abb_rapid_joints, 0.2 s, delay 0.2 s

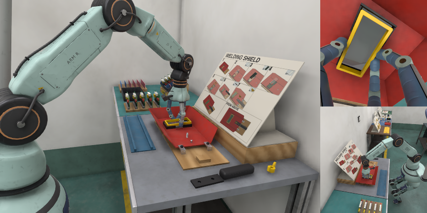R joints -12 32 81 1 57 -63, 534 131 42, -2 5 -100, 27 96 4, 35, tips 0 -56 148, 10 6 149, -6 6 146. Torso joints 180. Base. Camera 29 -589 390, 48 82 -32, 87 -50 1
MoveAbsJ [-12.2,32.2,81.1,0.8,56.6,-62.8], vmax, fine, tool0;
g_MoveTo 34.6;
Set_thumb [0.0,-56.0,147.8];
Set_index [9.9,6.3,148.6];
Set_middle [-5.7,6.0,146.2];
Set_torso [180.1];
Set_base [0.0,0.0,0.0];

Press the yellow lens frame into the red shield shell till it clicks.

MoveAbsJ [-12.3,33.2,81.0,0.3,56.0,-62.6], vmax, fine, tool0;
g_MoveTo 19.9;
Set_thumb [0.0,-45.2,147.7];
Set_index [8.0,3.3,146.6];
Set_middle [-7.3,2.2,146.3];
Set_base [0.0,0.1,0.0];
